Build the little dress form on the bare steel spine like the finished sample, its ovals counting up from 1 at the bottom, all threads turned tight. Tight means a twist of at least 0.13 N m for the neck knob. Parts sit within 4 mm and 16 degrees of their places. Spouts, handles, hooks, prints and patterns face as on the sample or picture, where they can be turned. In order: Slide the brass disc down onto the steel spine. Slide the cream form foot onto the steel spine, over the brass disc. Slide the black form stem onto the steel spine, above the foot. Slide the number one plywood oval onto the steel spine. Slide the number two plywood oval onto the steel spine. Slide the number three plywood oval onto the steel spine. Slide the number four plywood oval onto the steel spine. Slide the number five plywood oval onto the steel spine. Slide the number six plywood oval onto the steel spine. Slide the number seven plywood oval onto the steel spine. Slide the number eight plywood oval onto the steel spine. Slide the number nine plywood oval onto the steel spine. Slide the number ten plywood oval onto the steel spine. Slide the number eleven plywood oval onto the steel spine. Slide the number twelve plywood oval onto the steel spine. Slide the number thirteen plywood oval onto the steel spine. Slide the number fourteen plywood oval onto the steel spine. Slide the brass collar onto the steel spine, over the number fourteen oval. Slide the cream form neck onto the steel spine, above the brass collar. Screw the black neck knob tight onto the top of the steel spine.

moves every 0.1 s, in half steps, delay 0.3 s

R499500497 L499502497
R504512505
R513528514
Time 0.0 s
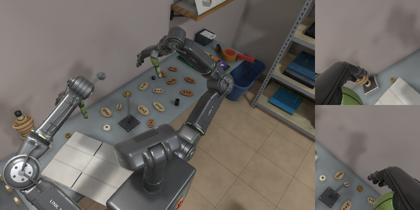C548 R503669453500600501421500561096t515488623i521606624m504606625r487607622l472604602e579671438 L431689411500600500579500439096t515512623i521394624m504394625r487393622l472396602e418662329

R525550530
R536572543
R541586550
R541590553
R541588553
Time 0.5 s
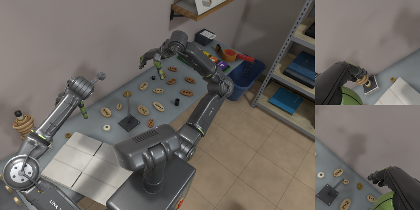C548 R507676458500600501421499561096t515488623i521606624m504606625r487607622l472604602e582678440 L431689411500600500579500439096t515512623i521394624m504394625r487393622l472396602e418662329

R542588551
R536574543
R526556531
R515532518 L499500497
hold
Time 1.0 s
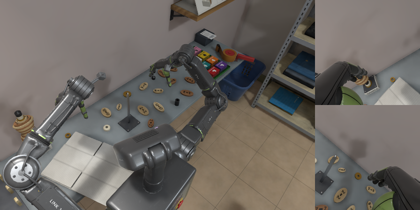C548 R519701473499600500421499561096t515488623i521606624m504606625r487607622l472604602e585707445 L431689411500600500579500439096t515512623i521394624m504394625r487393622l472396602e418662329

hold
hold
hold
hold
R497500496
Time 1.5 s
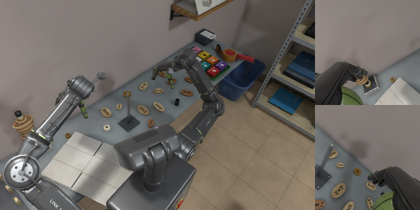C548 R522706477500600501421500561096t515488623i521606624m504606625r487607622l472604602e584717445 L431689411500600500579500439096t515512623i521394624m504394625r487393622l472396602e418662329

hold
hold
R496498495499500502500
R477490485494500515500
R456478473486498529500
R441468462477496540500
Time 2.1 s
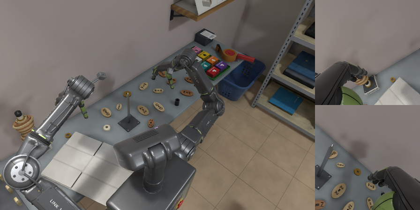C548 R521706477500600500421500561096t515488623i521606624m504606625r487607622l472604602e584717445 L431689411500600500579500439096t515512623i521394624m504394625r487393622l472396602e418662329

R436458455472496546500
R436444446463496550500e504498497
R438432440454496552500e500498500
R446422437448494551500e496502503
R457416437444492551500e497506501
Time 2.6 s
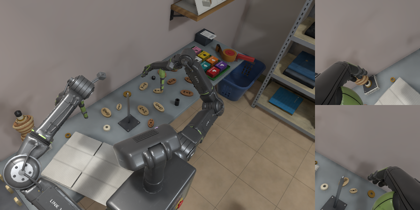C548 R505695465464590477422484561096t515488623i521606624m504606625r487607622l472604602e584717445 L431689411500600500579500439096t515512623i521394624m504394625r487393622l472396602e418662329

R469408441440492549500
R479404447436490544500
R491400454433488542500
R502398464430486539500
R512398475428484535500
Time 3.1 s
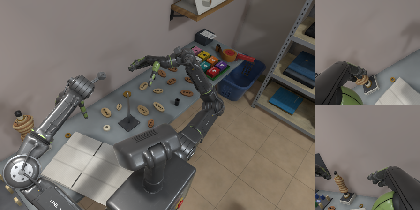C548 R494673449436548440426482564096t515488623i521606624m504606625r487607622l472604602e584717445 L431689411500600500579500439096t515512623i521394624m504394625r487393622l472396602e418662329

R519398483426480534500
R528402495424478533500
R532408509422476529500
R537416521421472527500
R540422531422470525500e500500500
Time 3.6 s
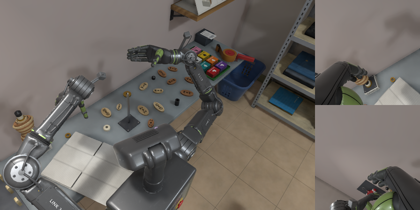C548 R497642441443477421419499559096t515488623i521606624m504606625r487607622l472604602e583718446 L431689411500600500579500439096t515512623i521394624m504394625r487393622l472396602e418662329

R540432543420468524500e506500497
R540442552418466523500
R536456562419464521500
R532468569422464520500
R530482574419462521500
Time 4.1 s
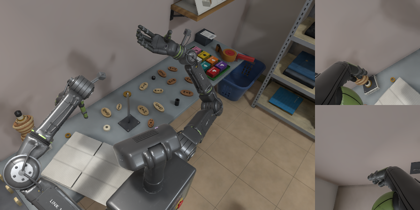C548 R509617451476415453405512528096t515488623i521606624m504606625r487607622l472604602e583718446 L431689411500600500579500439096t515512623i521394624m504394625r487393622l472396602e418662329

R524492575419460521500
R517506576421460522500
R510518577422460520500
R503530573420458519500
R497542567419460521500
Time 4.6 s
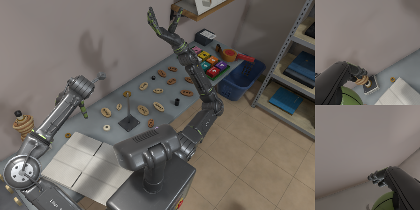C548 R518610475499402522401498486096t515488623i521606624m504606625r487607622l472604602e583718446 L431689411500600500579500439096t515512623i521394624m504394625r487393622l472396602e418662329

R490554559419460521500
R484560553420460519500
R478570543420462519500
R473576531420464519500
R469580519419466517500
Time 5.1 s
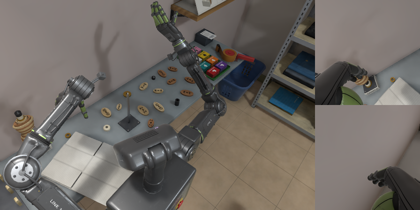C548 R517623496493445583416459465096t515488623i521606624m504606625r487607622l472604602e586716444 L431689411500600500579500439096t515512623i521394624m504394625r487393622l472396602e418662329

R466584508419468517500
R466586495419470514500
R467586481420472512500
R469584469419474510500
R471582458420476508500
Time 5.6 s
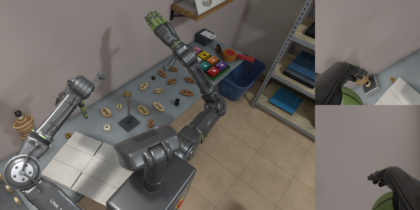C548 R508648504466513593435425487096t515488623i521606624m504606625r487607622l472604602e586716444 L431689411500600500579500439096t515512623i521394624m504394625r487393622l472396602e418662329

R476574452426480504500
R482564451434482499500
R486552451442484497500
R491542456452488496500
R495524472471494498500
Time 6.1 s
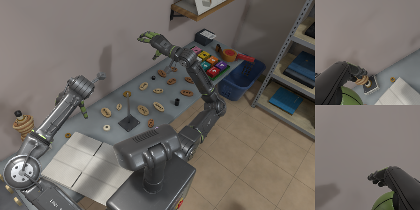C548 R500672493446566552439427530096t515488623i521606624m504606625r487607622l472604602e586716444 L431689411500600500579500439096t515512623i521394624m504394625r487393622l472396602e418662329

hold
R500500496
hold
hold
Ri499500500m500493500r500499500
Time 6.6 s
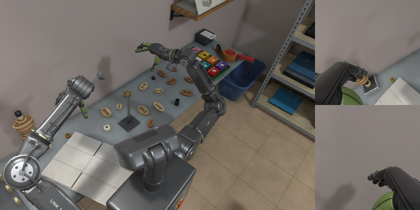C548 R499680485444579526435439545096t515488623i521606624m504606625r487607622l472604602e586716444 L431689411500600500579500439096t515512623i521394624m504394625r487393622l472396602e418662329

Ri497500500m500467494r500480501l501492504
Ri495500500m501444473r501448487l503463506
Ri495500500m502448456r502437457l507439486
Rm502471460r502457447l507445457
Rm501491477r502484459l505472453
Rm501497492r501498486
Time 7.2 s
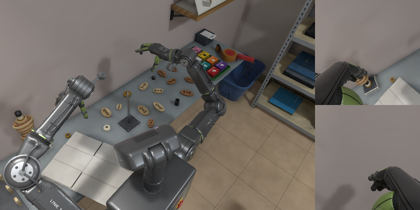C548 R499680485444579527435439545086t515488623i518605624m504573618r488584622l473593607e586716444 L431689411500600500579500439096t515512623i521394624m504394625r487393622l472396602e418662329

Rm500499494r500500498l500500493
Rm500500496r500500498l500500498
Rr500501497l500500498
Rr500500498l500500498 Li499500500m500510500r500504501
Rr500500498l500501499 Li497500500m500534493r500524499l501512505
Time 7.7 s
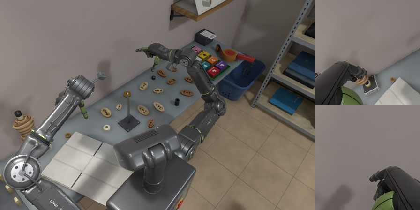C548 R499680485444579527435439545071t515488623i515605624m506543577r490539570l479538562e586716444 L431689411500600500579500439096t515512623i521394624m504394625r487393622l472396602e418662329

Rr500500499 Li495500500m501555471r501558481l504543504
Li495500500m502550457r502560455l507563481
Lm502528461r503540449l506551456
Ll503524456
Lm501503491r501501487l500502475
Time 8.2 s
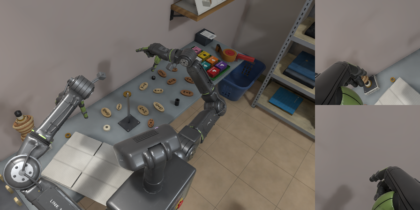C548 R499680485444579527435439545072t515488623i515605624m506543574r490540566l479539560e586716444 L431689411500600500579500439086t515512623i518395624m504428617r487421620l473411608e418662329

Lm500500494r500501496l500500494
Lm500500496r500499496l500499497
hold
Lr500499499l501500498
Lr500499500l501500499
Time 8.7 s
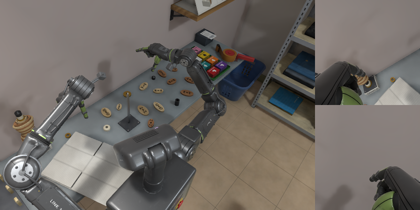C548 R499680485444579527435439545072t515488623i515605624m506543574r490540566l478539560e586716444 L431689411500600500579500439072t515512623i515395624m506457575r490461569l478462562e418662329

R497508501498500499500t500509502i500490502 L500510500t500491502i500515502
R491526509495502497500t500512502 L504528509504500497500t500488502i500517502
R485550519490506497500t500508501i500491501 L510552524506502494500t500488501i500515501
R476576530484508496500t500504500i500495500 L515578538508504493500t500489500i500511500
R472594537478508494500t500502500e508506493 L520598546511504492500t500491500i500504500
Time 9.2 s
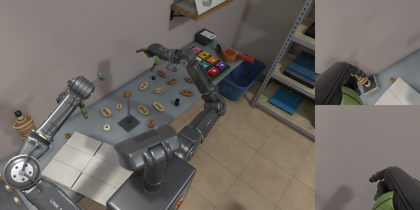C548 R498681485445579526435440546065t515492624i515600625m506543574r490540566l478539560e586716444 L431690411500600500579500439064t515508624i515403625m506457574r490459566l479461560e418663329

R472600542476508493500t500507501i500493501m500500499r500500499l500500499e507496495 L521604548512502491500t500490500i500504500
R472600542477510492500t500501500i500499500m500501500r500501500l501500500 L521604548513502489500t500494500i500507500m500500499r500500499l500500499
R470600541479510493500t500506501i500492501m500500499r500500499l501500499 L523604549512504491500t500501500i500501500m499500500r500501500l500500499e492558530
R470602541479510493500t500517500i501482499m500500497r500500497l500500498 L522606547512504491500t500499500i500503500m499500500e497558530
R473600540477510492500t500499500i500499500m500499500r500499500l500499500 L522604547512504491500t501482498i502517498m500500498r500500498l500500499e499562530
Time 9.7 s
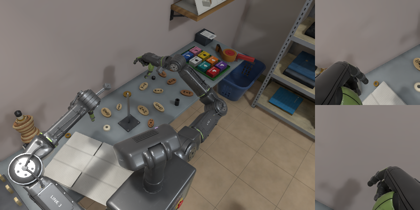C548 R492704495451586514436453560050t515502625i515590626m506543574r490540566l478539559e587717443 L437714423508599509578499437040t515491625i515416626m506457574r490459566l479461560e414674336

R473600540477510492500t500494499i500509499m500500501r500500501l500500501 L521604548512504491500t500498500i500499500m501500500r500499500l500500501e505566532
R472600542479510493500 L521604548512502491500t500501500l500500501
R472600542478510494500 L521604548512502491500t499508500r500500501e510592531
R472600542478510494500 L521604548512504491500
R471600543479510493500 L519596543512504491500
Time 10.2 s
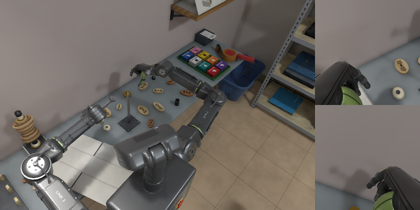C548 R484732506458591499439473574047t515503625i515589626m506543574r490540566l479539559e583707446 L444742438517597519575499434027t516483625i516425625m506457573r490460565l479461559e414691345

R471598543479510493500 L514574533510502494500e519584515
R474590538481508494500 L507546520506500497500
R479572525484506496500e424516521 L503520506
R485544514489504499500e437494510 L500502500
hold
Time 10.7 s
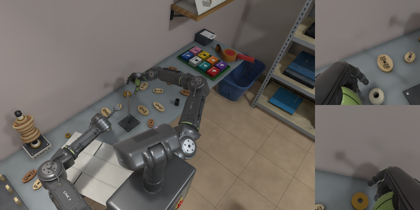C548 R477760518464592483445494583052t515501625i515592625m506544574r490540566l479539560e563695455 L449766450525593527573500432037t515489624i515418626m507457574r490460566l479461560e418715351

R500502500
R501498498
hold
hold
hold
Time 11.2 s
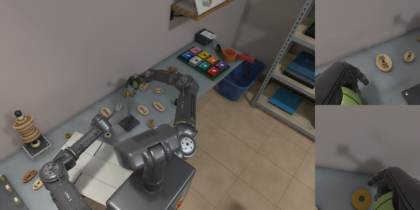C548 R474768521464591477446500584052t515501625i515592625m506544574r490540566l479539560e550696458 L449768450525593527573500432037t515489624i515418626m507457574r490460566l479461560e419718352

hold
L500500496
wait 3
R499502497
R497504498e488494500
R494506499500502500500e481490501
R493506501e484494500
